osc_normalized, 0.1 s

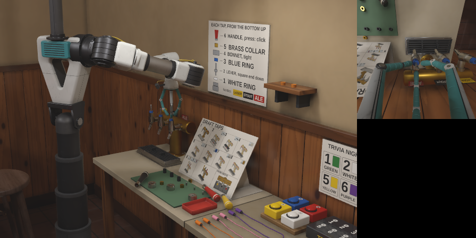R 599 -208 267, 10 4 -99, 87 48 11, 28, tips 0 -20 199, 18 10 199, -18 10 200. Base. Camera -1595 -1310 882, 87 42 -25, 43 -90 0

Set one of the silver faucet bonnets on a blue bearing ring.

[-0.086, -0.016, 0.037, -0.003, 0.005, 0.030, 0.43, 0.000, -0.019, 0.000, 0.016, 0.009, 0.000, -0.016, 0.009, 0.000, 0.000, 0.000, 0.000]
